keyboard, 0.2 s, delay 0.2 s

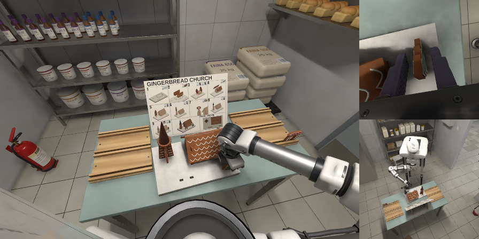R 216 582 285, 26 96 6, 25 -1 -97, 32. Base. Head 19 47. Camera 639, 0 73 68, 100 0 0

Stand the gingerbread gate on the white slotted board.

> d10 r23 w3 z11
